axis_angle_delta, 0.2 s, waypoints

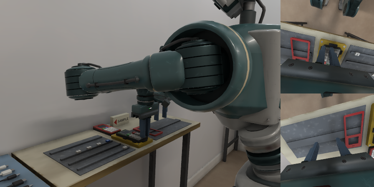R 424 -195 59, 0 0 -100, 0 100 0, 55. L 370 -12 37, 0 0 -100, 0 100 0, 14. Base. Camera -150 642 341, 63 -75 -17, -76 -65 2

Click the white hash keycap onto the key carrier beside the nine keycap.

right position: 0.0 0.0 0.0
left position: 0.0 0.0 0.0; rotation: -0.45 0.80 0.40 0.1; gripper: 2.8
base: 0.0 0.0 0.0
